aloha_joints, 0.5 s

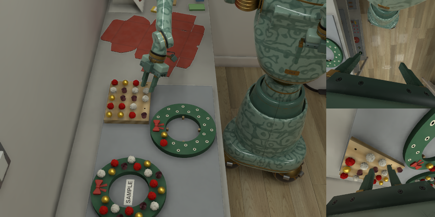R joints 84 100 -95 113 79 -60 69, 408 -562 93, 38 -20 -90, 47 88 0, 37. L joints 132 19 -94 118 150 -100 126, 347 28 311, 0 0 -100, 0 100 0, 110. Torso joints 257. Base. Camera 1393 -209 1105, -65 -19 -74, -28 96 0
[2.310, 0.336, -1.632, 2.055, 2.622, -1.741, 2.206, 1.00, 1.458, 1.751, -1.653, 1.969, 1.375, -1.040, 1.201, 0.33, 0.257, 0.000, 0.000, 0.000]

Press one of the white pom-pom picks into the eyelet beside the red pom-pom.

[2.306, 0.336, -1.635, 2.057, 2.615, -1.738, 2.206, 1.00, 1.447, 1.801, -1.709, 1.969, 1.330, -0.969, 1.190, 0.33, 0.259, 0.000, 0.000, 0.000]
